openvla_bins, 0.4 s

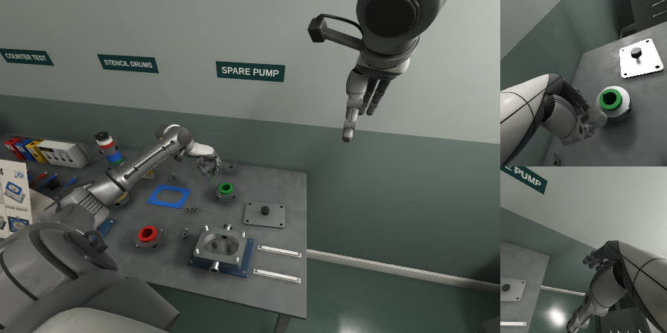R 202 -94 424, 0 75 66, 52 -56 64, 104, tips 9 -10 133, 25 112 135, 7 113 135, -11 113 131. L -170 22 883, 0 75 67, -91 27 -31, 22, tips 15 -31 134, 26 -69 136, 7 -69 135, -11 -46 60. Base. Head 31 41. Camera 719, 0 -75 -66

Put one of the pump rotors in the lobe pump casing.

128 128 128 128 128 128 255 128 128 128 128 128 128 128 128 128 128 128 128 152 172 72 128 157 152 17 128 128 128 128 129 127 128 128 128 128 128 128 128 128 128 128 128
